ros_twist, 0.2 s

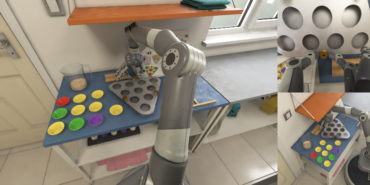R 627 -222 810, 1 2 -100, 36 93 2, 30, tips 0 -28 176, 30 117 164, 0 25 178, -30 116 164. Base. Head -31 42. Camera 11 113 1300, 63 -38 -67, -52 -86 0

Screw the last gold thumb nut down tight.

twist: {linear: {x: -0.006, y: 0.000, z: -0.003}, angular: {x: 0.00, y: -0.01, z: 1.89}}
gripper: {position: 0.032}
thumb: {thumb_x: 0.000, thumb_y: -0.005, thumb_z: 0.000}
index: {index_x: 0.000, index_y: 0.019, index_z: -0.018}
middle: {middle_x: 0.000, middle_y: 0.000, middle_z: 0.000}
ring: {ring_x: 0.000, ring_y: 0.019, ring_z: -0.020}
cmd_vel: {linear: {x: 0.000, y: 0.000}, angular: {z: 0.00}}
head: {pan: 0.00, tilt: 0.00}
